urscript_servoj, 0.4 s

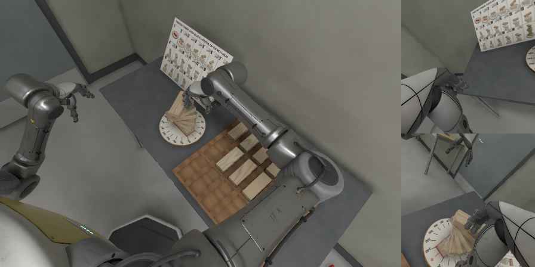R joints 58 47 -56 102 87 -61 -23, 632 -86 955, 0 0 -100, 13 99 0, 62, tips 12 11 134, 26 90 136, 7 90 135, -11 43 71. L joints 6 23 -6 140 8 -109 33, 475 336 949, -1 0 -100, -97 -26 1, 104, tips 9 10 133, 25 -112 135, 6 -113 135, -11 -113 131. Torso joints 767. Base. Camera 175 -276 1587, 48 19 -86, 37 -93 1
servoj([1.0143, 0.8138, -0.9806, 1.7887, 1.5211, -1.0591, -0.4088]) # right
rq_move(102) # right
set_thumb([0.012, 0.011, 0.134]) # right
set_index([0.026, 0.090, 0.136]) # right
set_middle([0.007, 0.090, 0.135]) # right
set_ring([-0.011, 0.043, 0.071]) # right
servoj([0.1010, 0.3971, -0.0998, 2.4483, 0.1327, -1.9076, 0.5679]) # left
rq_move(0) # left
set_thumb([0.009, 0.010, 0.133]) # left
set_index([0.025, -0.112, 0.135]) # left
set_middle([0.006, -0.113, 0.135]) # left
set_ring([-0.011, -0.113, 0.131]) # left
set_torso([0.767])
set_base([0.000, 0.000, 0.0000])

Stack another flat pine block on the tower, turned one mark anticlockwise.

servoj([0.8229, 0.9812, -0.9639, 1.9148, 1.4309, -0.9426, -0.3557]) # right
rq_move(101) # right
set_index([0.026, 0.091, 0.135]) # right
set_middle([0.007, 0.090, 0.136]) # right
set_ring([-0.011, 0.044, 0.071]) # right
servoj([0.1022, 0.3976, -0.1009, 2.4479, 0.1314, -1.9084, 0.5682]) # left
